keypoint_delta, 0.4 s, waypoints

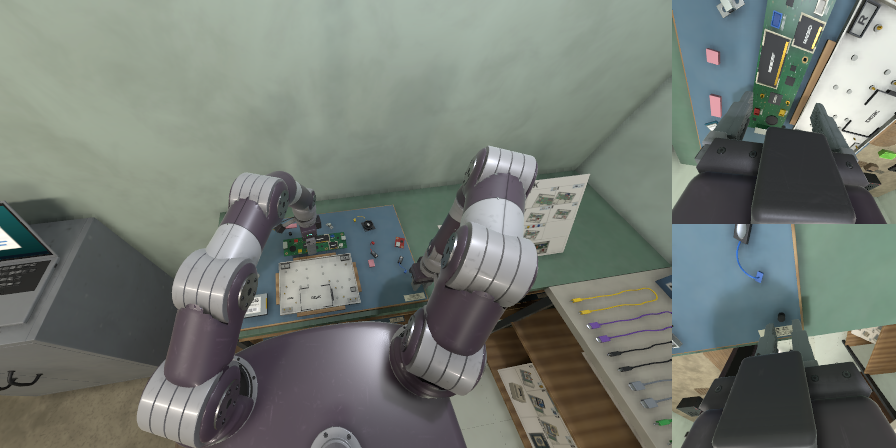R 273 795 321, 0 100 -1, 99 0 16, 24. L -96 778 481, 0 100 -1, 27 -1 -96, 84. Base. Camera 853, 0 82 58, 100 0 0

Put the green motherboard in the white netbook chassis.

R498506498500500502500500502 L506519512489502503513498508 B500500500
